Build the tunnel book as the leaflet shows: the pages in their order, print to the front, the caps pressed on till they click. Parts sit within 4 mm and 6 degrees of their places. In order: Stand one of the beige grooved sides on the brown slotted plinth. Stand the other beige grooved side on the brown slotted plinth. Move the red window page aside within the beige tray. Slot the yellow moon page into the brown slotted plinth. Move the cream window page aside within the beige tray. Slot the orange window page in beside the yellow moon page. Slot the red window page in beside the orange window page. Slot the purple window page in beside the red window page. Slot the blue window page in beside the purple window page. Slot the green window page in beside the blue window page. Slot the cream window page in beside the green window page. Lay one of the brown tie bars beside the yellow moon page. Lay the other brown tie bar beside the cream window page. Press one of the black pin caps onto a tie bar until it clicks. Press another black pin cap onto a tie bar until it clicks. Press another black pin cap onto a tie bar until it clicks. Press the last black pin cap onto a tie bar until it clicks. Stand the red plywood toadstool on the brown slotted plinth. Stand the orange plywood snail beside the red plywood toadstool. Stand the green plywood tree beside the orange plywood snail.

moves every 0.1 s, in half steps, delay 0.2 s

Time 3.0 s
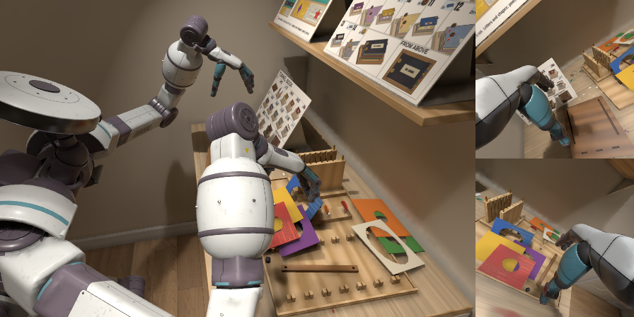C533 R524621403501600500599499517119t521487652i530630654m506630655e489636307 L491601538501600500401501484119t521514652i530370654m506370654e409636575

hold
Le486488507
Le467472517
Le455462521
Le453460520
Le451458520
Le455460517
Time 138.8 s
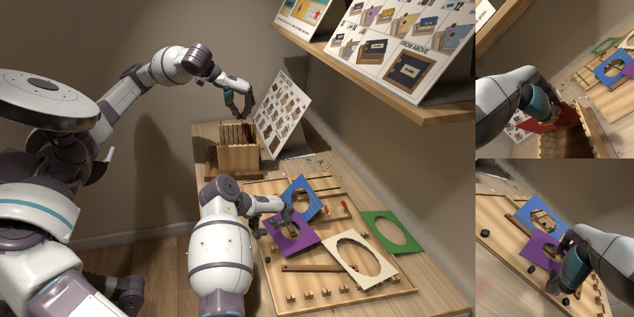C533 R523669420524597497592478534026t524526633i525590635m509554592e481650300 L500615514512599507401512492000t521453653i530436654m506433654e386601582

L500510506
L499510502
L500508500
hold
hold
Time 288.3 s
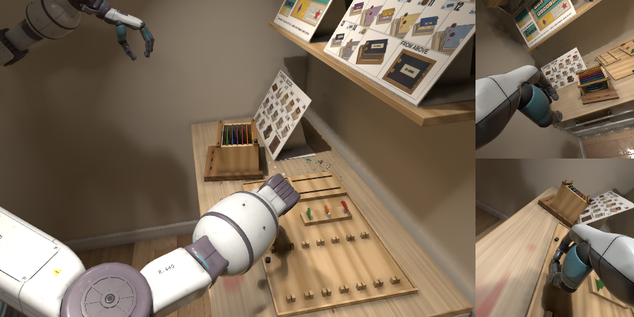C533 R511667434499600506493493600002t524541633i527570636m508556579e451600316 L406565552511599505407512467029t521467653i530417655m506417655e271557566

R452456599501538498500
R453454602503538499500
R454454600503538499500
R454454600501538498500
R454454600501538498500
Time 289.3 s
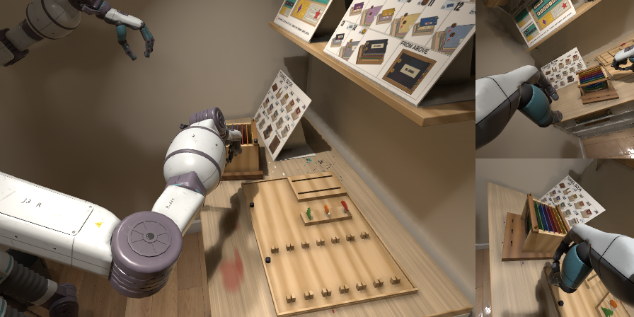C533 R487642488503600506559493580002t525541633i527570636m508556579e458601352 L406565552511599505407512467029t521467653i530417655m506417655e271557566

R465472577499530497500e492500598
R480496546499518497500
R491516518
R497514503500502500500
R500502500
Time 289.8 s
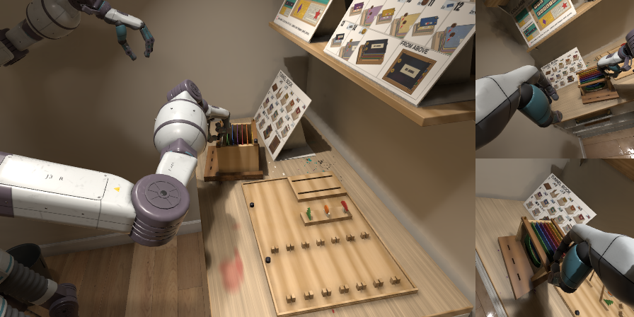C533 R478636507506600505577492564002t525541633i527570636m508556579e456603372 L405565552511599505407512467029t521467653i530417655m506417655e271557566

hold
hold
hold
hold
hold
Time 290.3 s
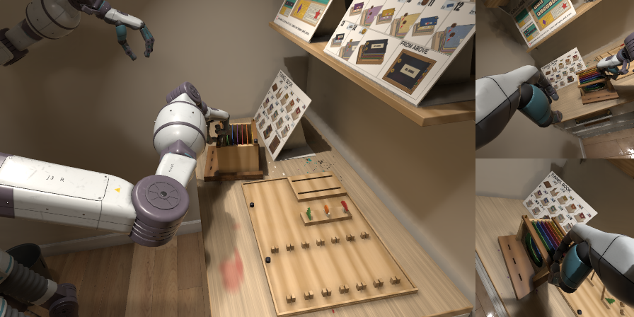C533 R478637507506600505577492563002t525541633i527570636m508556579e455603372 L406565552511599505407512467029t521467653i530417655m506417655e271557566

hold
hold
hold
R500504500500500496500
R502504501500502494500
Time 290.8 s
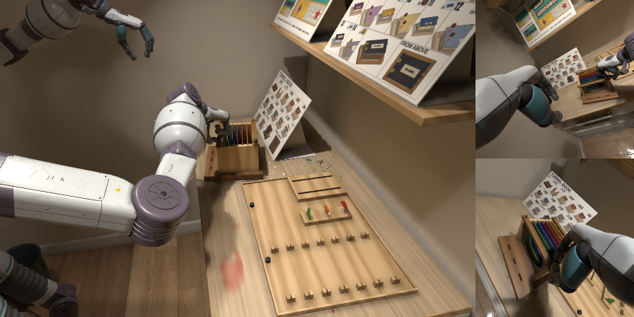C533 R478637507506600505577492563002t525541633i527570636m508556579e455603372 L406565552511599505407512467029t521467653i530417655m506417655e271557566

R503504499
R500504500
R500508500
R500510500
R500512500
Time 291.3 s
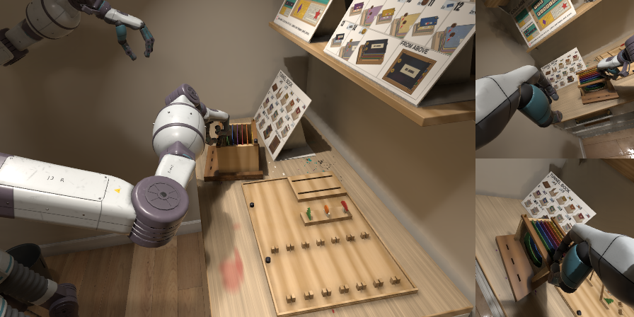C533 R478639507508600505577490563002t525541633i527570636m508556579e455604372 L406565552511599505407512467029t521467653i530417655m506417655e271557566

R500514500
R500512500
R500512500
R500516500
R500520500
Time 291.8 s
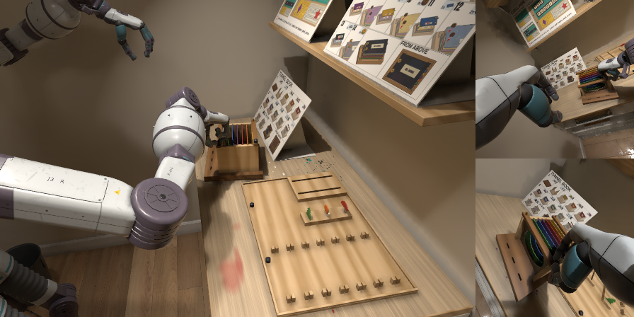C533 R478641507509599506577490563002t525541633i527570635m508556579e454605372 L405565552511599505407512467029t521467653i530417655m506417655e271557566

R500522500
R502502501
hold
hold
R501502498
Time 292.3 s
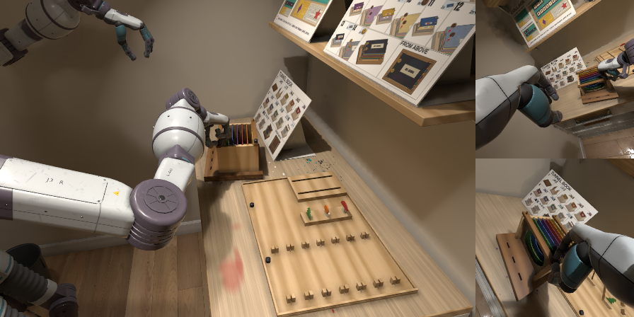C533 R478641507508600505577490563001t525542632i527570635m508556579e454606372 L406565552511599505407512467029t521467653i530417655m506417655e271557566

L500500500
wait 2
Rt500506498i501494497
Rt500501500i500499500
Rt500499500i500501500
hold
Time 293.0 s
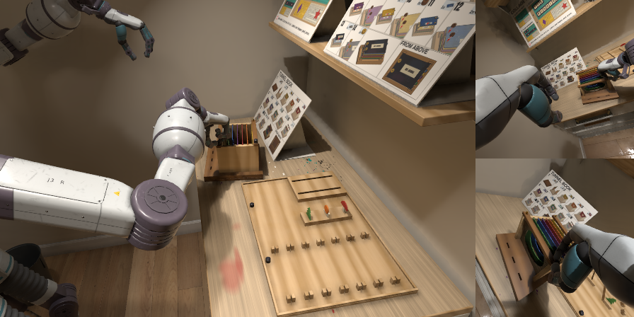C533 R478641507509599505577490563002t525541633i527570635m508556579e454606372 L406565552511599505407512467029t521467653i530417655m506417655e271557566

Rt500499500i500501500
Rt500499500i500501500
Rt500495500i499504500
Rt500493501i499509500m500499506
R500502500t500492502i498510500m500498509
Ri499509500m500498509
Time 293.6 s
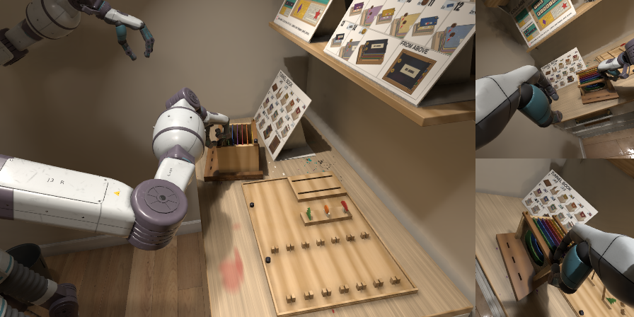C533 R478641507508600505577490563007t524538632i527574635m508556579e454606372 L406565552511599505407512467029t521467653i530417655m506417655e271557566

R498498499t500495501i500503500m500500507
R500486500i500498500m500500505
R500474500t500498501
R500470500t500503500m500500502
R501478498t500505500
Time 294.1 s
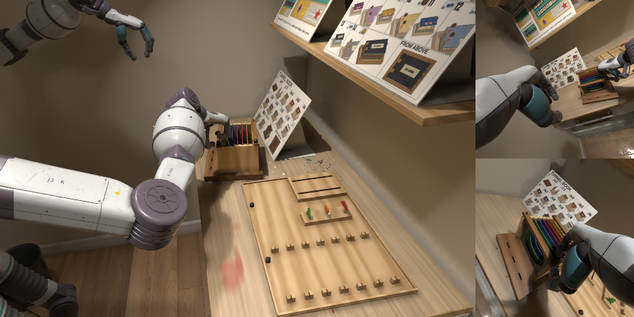C533 R478639507508600505577490563017t524531633i526582635m508554591e455604372 L406565552511599505407512467029t521467653i530417655m506417655e271557566

R500488500
Rt500503500
hold
hold
hold
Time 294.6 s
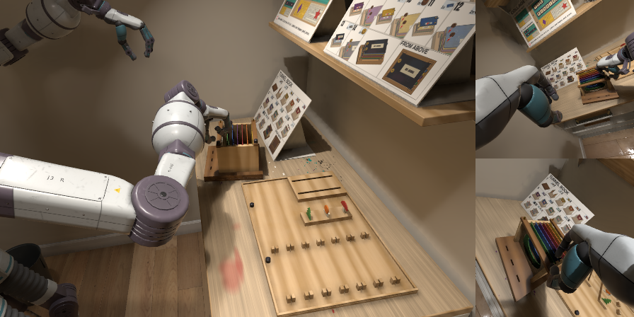C533 R478636507508600505577490563011t524536634i526581635m508554593e455603373 L406565552511599505407512467029t521467653i530417655m506417655e271557566

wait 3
Re484528509
Re468554515
R500502500e460564519
Re449578525
Re449572525
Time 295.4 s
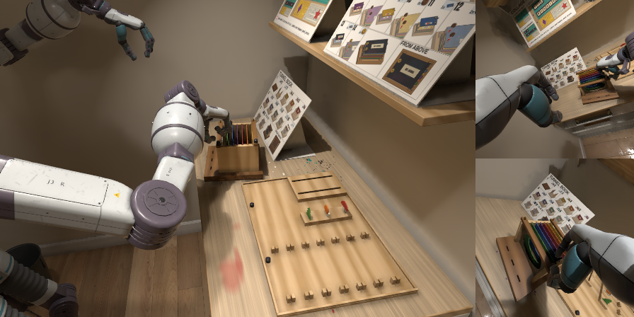C533 R479635507509599505577490563011t524536634i526581635m508554593e451611375 L406565552511599505407512467029t521467653i530417655m506417655e271557566

Re453556527
R500500500498500499500e450552528
Re455546527
hold
hold
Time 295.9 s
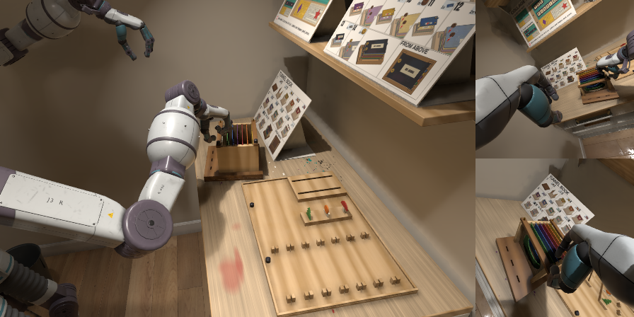C533 R479635507507600505577491563011t524536634i526581635m508554593e438627381 L406565552511599505407512467029t521467653i530417655m506417655e271557566

hold
hold
hold
R508508484500488500500t500499500i500501500
R520518465500476500500
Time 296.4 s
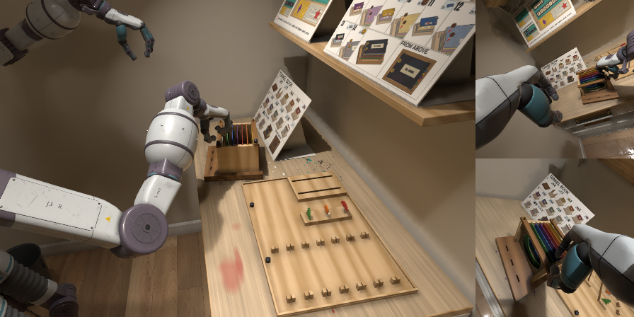C533 R479635507508600505577491563011t524536634i526581635m508554593e437628382 L406565552511599505407512467029t521467653i530417655m506417655e271557566

R535530443499466502500
R543540429501458503500
R549552420501452503500
R549560418501448503500
R549564420501448503500
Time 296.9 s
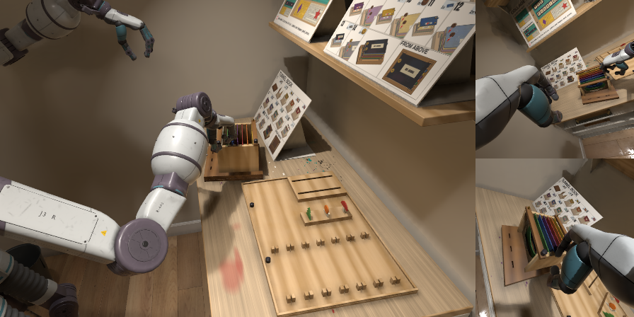C533 R486643494507600506556491582012t524535634i526582635m508554593e441627361 L406565552511599505407512467029t521467653i530417655m506417655e271557566

R548568422501450503500
R548572422500452504500
R548570422500452504500
R545564430501456503500
R539556438501460503500
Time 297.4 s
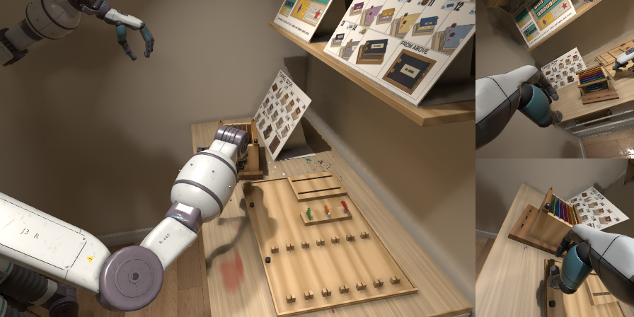C533 R499661473503600507513492599012t524535634i526582635m508554593e443624345 L406565552511599505407512467029t521467653i530417655m506417655e271557566

R527542453499470502500
R519528469499480502500
R510514485499490502500
hold
R500500500498500499500
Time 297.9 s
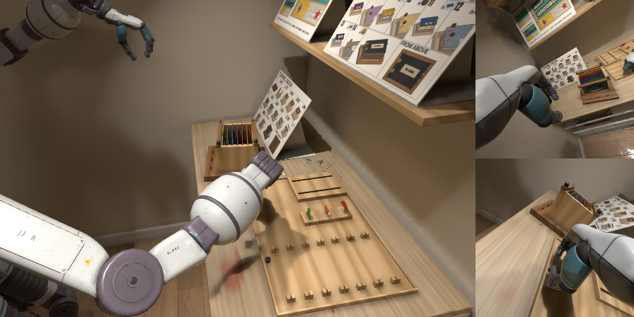C533 R507672460499600508484492598012t524535634i526582635m508554593e444622344 L406565552511599505407512467029t521467653i530417655m506417655e271557566

hold
hold
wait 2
R503502499
R503506497
R503508497497502501500
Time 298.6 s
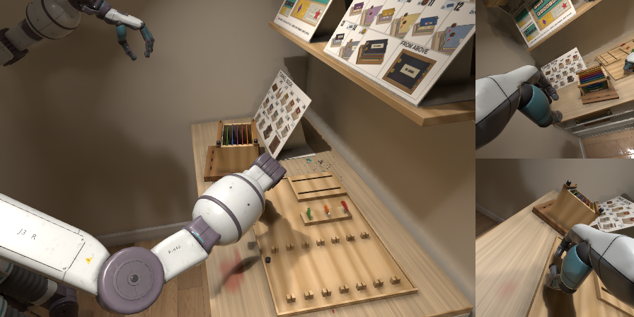C533 R507673460499600508483492598012t524535634i526582635m508554593e444622345 L406565552511599505407512467029t521467653i530417655m506417655e271557566

R503510499
R502510501
R500512500
R501512498
R501512498
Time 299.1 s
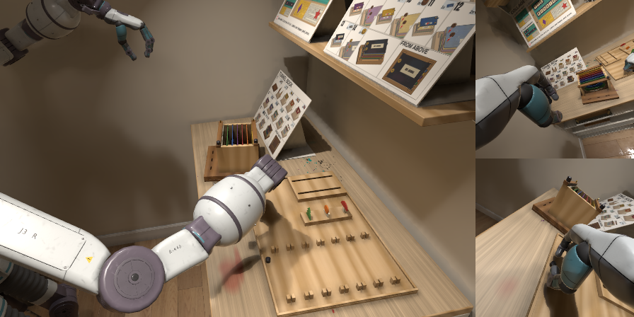C533 R508675460499600506484493599012t524535634i526582635m508554593e444623346 L406565552511599505407512467029t521467653i530417655m506417655e271557566

R500512500
R498512499
R498508499
R500504500
Rt500501500i500499500
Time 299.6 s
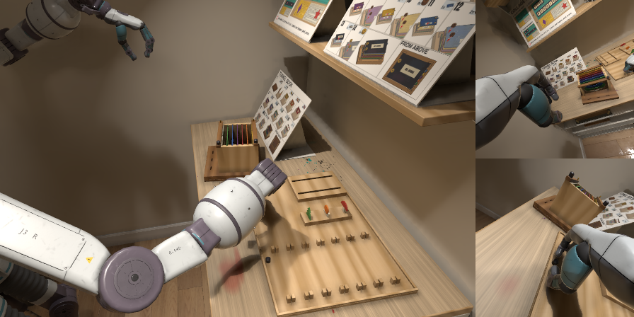C533 R508678459499600506484493599012t524535634i526582635m508554593e444624346 L406565552511599505407512467029t521467653i530417655m506417655e271557566

Rt500505500i501495500
hold
Ri501495500
Ri500495500
Ri500495500
